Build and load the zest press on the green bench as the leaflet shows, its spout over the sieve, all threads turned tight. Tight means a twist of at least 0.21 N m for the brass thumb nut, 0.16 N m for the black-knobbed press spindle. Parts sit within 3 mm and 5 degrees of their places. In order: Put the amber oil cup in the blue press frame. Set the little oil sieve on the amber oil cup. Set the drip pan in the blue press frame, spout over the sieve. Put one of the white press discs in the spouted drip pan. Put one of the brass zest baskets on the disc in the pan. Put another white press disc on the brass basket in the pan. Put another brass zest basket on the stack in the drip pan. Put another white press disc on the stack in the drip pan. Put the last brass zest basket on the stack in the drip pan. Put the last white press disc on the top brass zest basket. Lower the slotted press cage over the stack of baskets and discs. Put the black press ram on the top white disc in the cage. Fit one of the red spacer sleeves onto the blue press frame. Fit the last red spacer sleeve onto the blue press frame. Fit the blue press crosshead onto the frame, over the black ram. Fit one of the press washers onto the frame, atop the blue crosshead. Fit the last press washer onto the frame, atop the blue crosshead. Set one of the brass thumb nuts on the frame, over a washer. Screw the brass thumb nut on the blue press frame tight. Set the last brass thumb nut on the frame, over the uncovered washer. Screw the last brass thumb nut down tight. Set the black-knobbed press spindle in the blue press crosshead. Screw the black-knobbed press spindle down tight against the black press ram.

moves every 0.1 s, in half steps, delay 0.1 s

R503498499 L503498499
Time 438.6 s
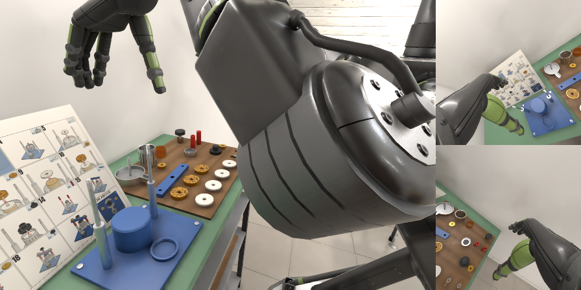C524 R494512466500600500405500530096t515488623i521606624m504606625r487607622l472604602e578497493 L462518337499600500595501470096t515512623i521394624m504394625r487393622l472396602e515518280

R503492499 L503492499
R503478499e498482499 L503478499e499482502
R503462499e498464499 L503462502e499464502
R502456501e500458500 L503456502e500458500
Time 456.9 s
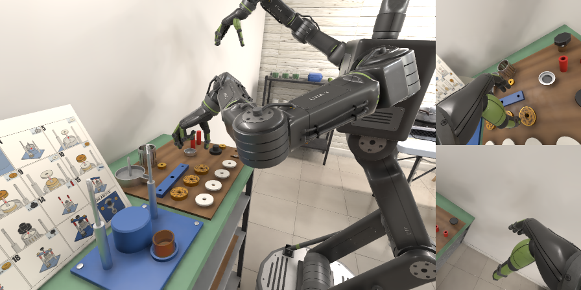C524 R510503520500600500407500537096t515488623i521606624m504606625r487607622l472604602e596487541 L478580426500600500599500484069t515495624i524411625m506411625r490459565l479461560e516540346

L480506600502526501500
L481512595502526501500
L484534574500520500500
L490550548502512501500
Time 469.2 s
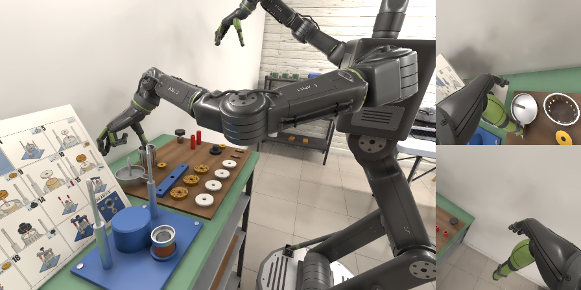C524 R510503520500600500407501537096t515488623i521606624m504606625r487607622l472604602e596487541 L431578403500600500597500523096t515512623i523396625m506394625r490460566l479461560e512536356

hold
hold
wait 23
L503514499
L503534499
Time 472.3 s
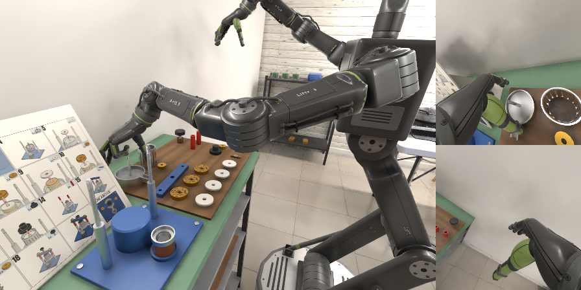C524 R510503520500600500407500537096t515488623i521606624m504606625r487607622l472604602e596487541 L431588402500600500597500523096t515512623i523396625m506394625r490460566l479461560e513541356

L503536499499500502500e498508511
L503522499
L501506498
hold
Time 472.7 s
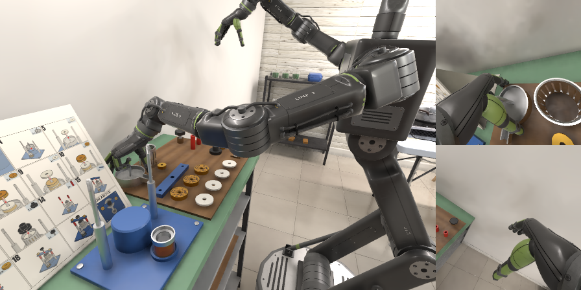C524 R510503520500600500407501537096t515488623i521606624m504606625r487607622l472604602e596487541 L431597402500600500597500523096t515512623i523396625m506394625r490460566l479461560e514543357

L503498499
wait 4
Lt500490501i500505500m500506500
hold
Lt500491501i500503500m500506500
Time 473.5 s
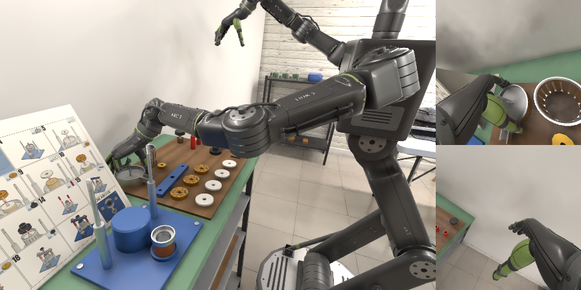C524 R510503520500600500407501537096t515488623i521606624m504606625r487607622l472604602e596487541 L431598402500600500597500523091t515506624i523402627m506398625r490460566l479461560e514544357

Lt500499501i500495499m500506501
Li500494498m500506500
Lm500505500
Lm500505500
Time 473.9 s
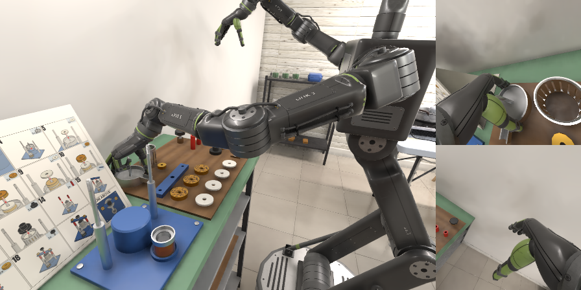C524 R510503520500600500407501537096t515488623i521606624m504606625r487607622l472604602e596487541 L431598402500600500597500523089t515507624i523400626m506406625r490460566l479461560e514544357

Lm500505500
Lt500492502i501499500m500503500
Lt500479502i500505501m500508499r500500498l500499498
Lt500468502i500511502m500513499r500500497l501500497
Lt501468501i499511502m500515499l501500497
Li499510502m500518498r500500497l501499497
Lt500471500r500500497l501500498
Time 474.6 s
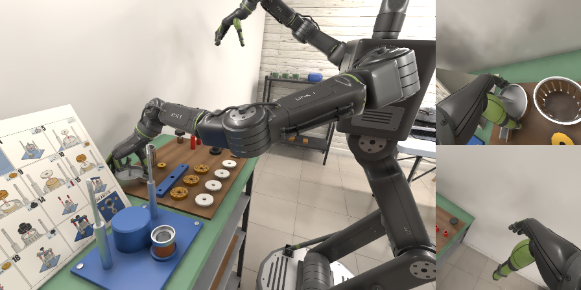C524 R510503520500600500407500537096t515488623i521606624m504606625r487607622l472604602e596487541 L431598402500600500597500523083t516503625i523403627m506405625r490460563l479461557e514544357

Ll500500498
Lr500500497l500500498
hold
Lm500518499r500499497l500499498
hold
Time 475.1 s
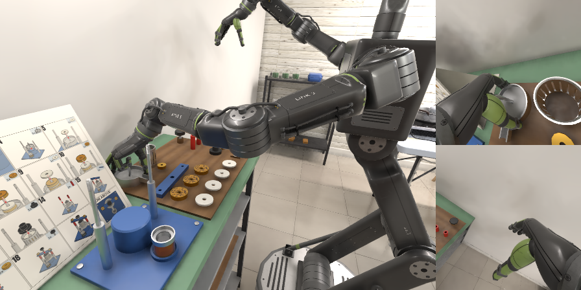C524 R510503520500600500407501537096t515488623i521606624m504606625r487607622l472604602e596487541 L431598402499600500597501523083t516503625i523403627m506405625r491460558l479460553e514544357

L501490498
L501466498r499499499l500499499
L500434500
L502400501
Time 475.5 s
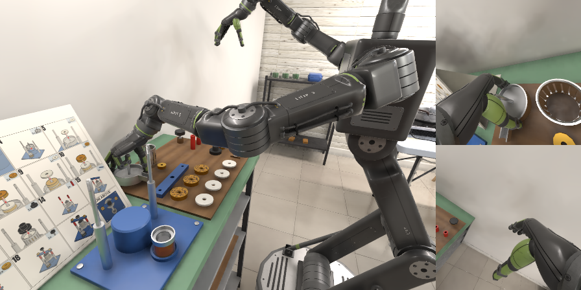C524 R509503520501600500407501537096t515488623i521606624m504606625r487607622l472604602e596487541 L431594402500600500597500523083t516502625i523402627m506405625r490459557l478459552e514543356

L505382499t499472500r500499499l500499499
L509380493
L510386483
L515392463e497454473
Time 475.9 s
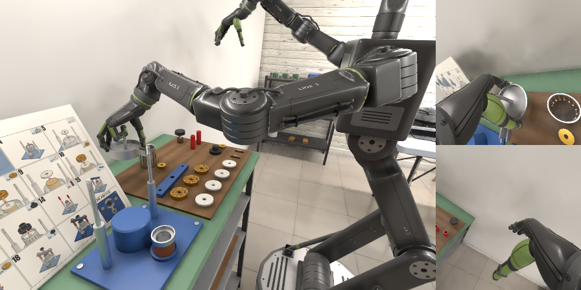C524 R510503520500600500407500537096t515488623i521606624m504606625r487607622l472604602e596487541 L432568400499600500597501524083t515502625i523402627m506405625r490458556l478458551e512533353

L524404444e506458455
L530420425e514466441
L535436414
L540450405
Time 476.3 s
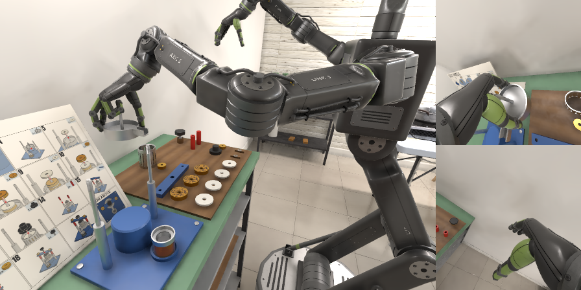C524 R510503520501600500407501537096t515488623i521606624m504606625r487607622l472604602e596487541 L436552387499600500597501524083t515502625i523402627m506405625r490458556l478458551e514526343

L542458402
L539462402
L539464402500502500500
L541470403
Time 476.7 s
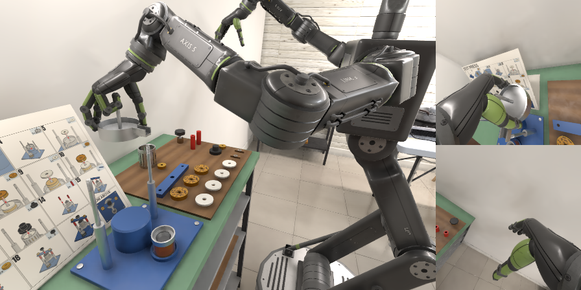C524 R510503520500600500407501537096t515488623i521606624m504606625r487607622l472604602e596487541 L445544366499600500597501523083t515502625i523402627m506405625r490458556l478458551e523524326

L539486407
L534514418
L530542434
L520564458
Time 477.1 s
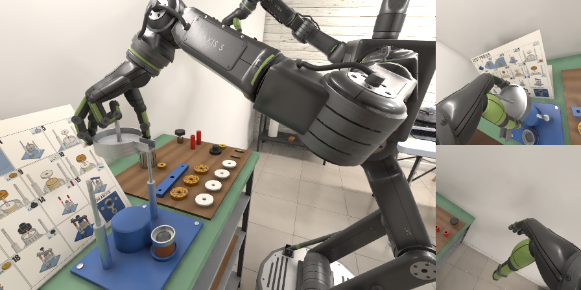C524 R510503520500600500407500536096t515488623i521606624m504606625r487607622l472604602e596487541 L452546347499600500597501523083t515502625i523402627m506405625r490458556l478458551e536522312

L512574479
L506576494
L503574499
L504574500
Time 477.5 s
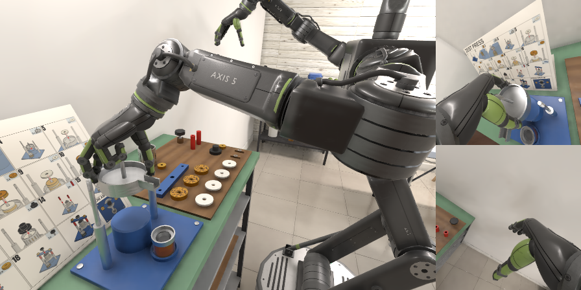C524 R509503520501600500407501537096t515488623i521606624m504606625r487607622l472604602e596488541 L454565342499600500597501522083t515502625i523402627m506405625r490458556l478458551e543523306

L505564499
L504548500
L502526501
L503508502
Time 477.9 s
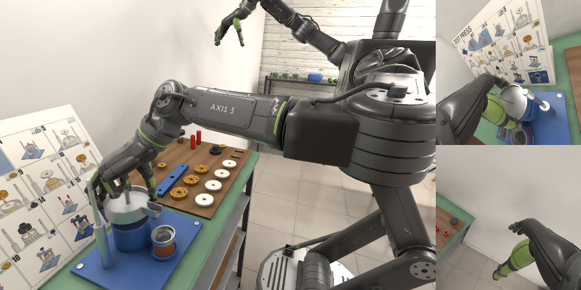C524 R509503520500600500407501537096t515488623i521606624m504606625r487607622l472604602e596488541 L454577342499600500597501523083t515502625i523402627m506405626r490458556l478458551e544525306

hold
L503494502
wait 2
Lt501472501i499511502m501519498r500499500
L503492502
hold
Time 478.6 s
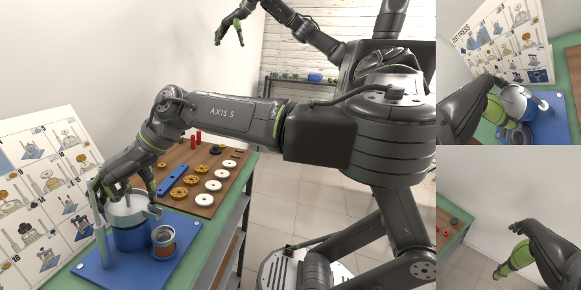C524 R509503520500600500407501537096t515488623i521606624m504606625r487607622l472604602e596488541 L454578342499600500597501523083t515502625i523403627m506405625r490457556l478458551e544525306

hold
hold
L503506502e496498502
L502518501497498501500e492498505
L502520501e495506504
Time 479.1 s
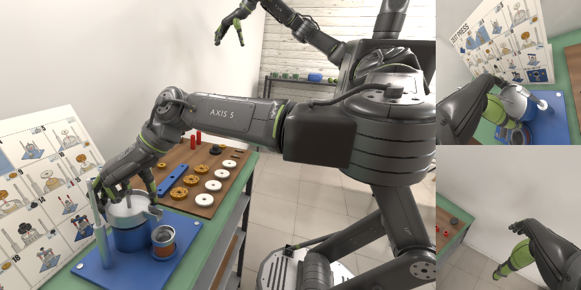C524 R510503520500600500407500537096t515488623i521606624m504606625r487607622l472604602e596487541 L454580342499600500597501523083t515502625i524403627m506405625r490457556l478458551e544525306

L503514502e499508502
L503510502
L502506501t502472500
hold
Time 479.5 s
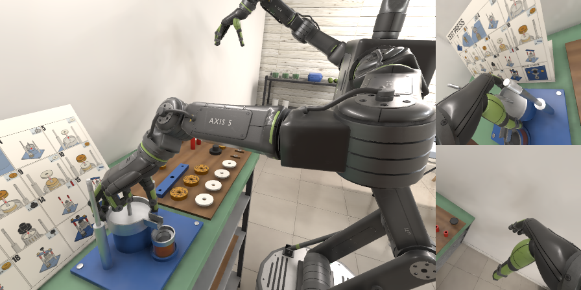C524 R509503520500600500407501537096t515488623i521606624m504606625r487607622l472604602e596487541 L454584342499600499597501523083t515502625i524403627m506405626r490457556l478458551e543526307

L504498500
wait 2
L503500502t500486501i499506501m500509500
Lt499500500i500501500m500501500
Lt500502500i500498499m500498500
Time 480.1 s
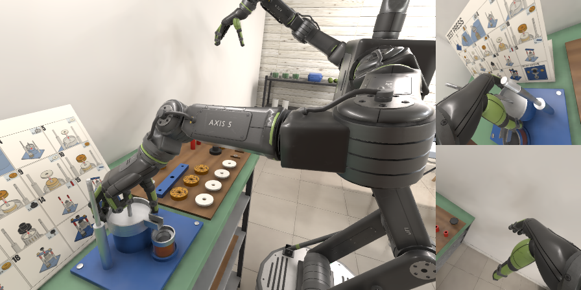C524 R510503520500600500407501537096t515488623i521606624m504606625r487607622l472604602e596487541 L454584342499600499597501523084t516503625i523403627m506405626r490457556l478458551e543526307

Lt500504500m500496500
Lt500506499i500497499m500491500r500501502l500501501
Lt500505499i500495499m500491500r500500504l501503503
Li500495499m500494500r500501505l501502506
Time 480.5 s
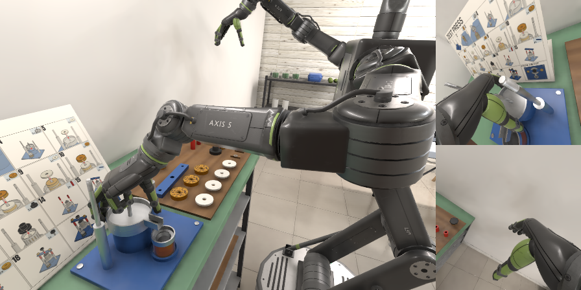C524 R510503520500600500407501537096t515488623i521606624m504606625r487607622l472604602e596487541 L454585342499600499597501523096t516509624i524398625m506396626r490457558l478459552e543526307

Lm500499500r500503505l501502505
Lr500503504l500500502
Lr500502503l500500502
L502488501r500500502l500500502
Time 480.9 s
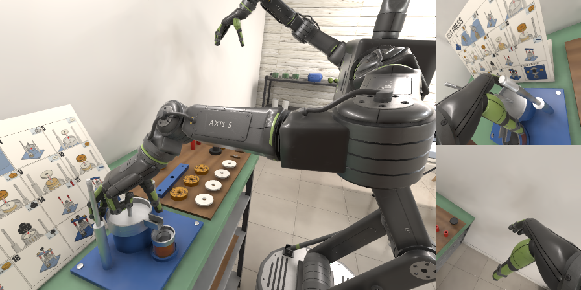C524 R510503520500600500407501537096t515488623i521606624m504606625r487607622l472604602e596487541 L454585342499600499597501523096t516511624i524395625m506395626r490460563l479461557e543526307

L502476501r500500502
L502470501l500500502
L502472501r500500501
L503480502
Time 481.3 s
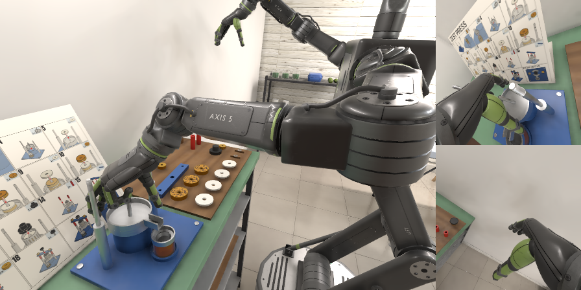C524 R510503520500600500407501537096t515488623i521606624m504606625r487607622l472604602e596487541 L454580342499600499597501523096t516511624i524395625m506395626r490460565l478461559e543525307

hold
hold
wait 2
L502470501t499495501i500505501m500505500
L502440501t499489501i500512501m500511500
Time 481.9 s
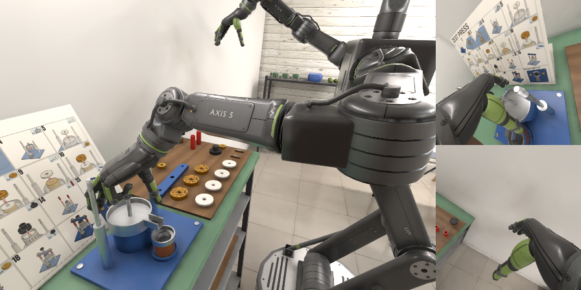C524 R510503520500600500407501537096t515488623i521606624m504606625r487607622l472604602e596487541 L454579342499600499597501523096t516511624i524396625m506395626r490460566l478461560e543525306

L502410501t499487500i500512500m500511499
L502394504t500495500i500504500m500499500
L501388514500506500500t500495500i500501500m500502500r500499500l501500499
L498400531500516500500t500498500i500502500m500505500l501500500
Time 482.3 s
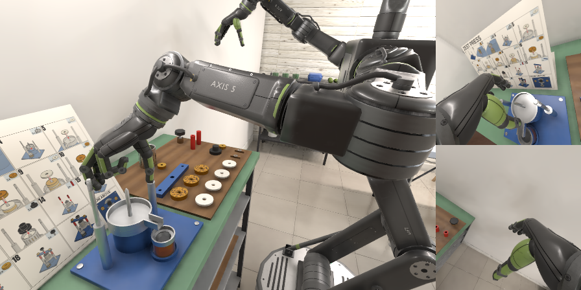C524 R510503520500600500407501537096t515488623i521606624m504606625r487607622l472604602e596487541 L454562342499600499597502524077t515498624i524408626m506404625r490460566l478461560e543522306

L493430552500526500500t500495500i500502500m500504500
L489464566500534500500t500491500i500504500m500504500r500500498l500500498
L492488569500538500500t500501500i500499500m500501500r500500501l500500501e472504523
L497500568500538500500t500503500i500500499m500502500l500500501e476500521
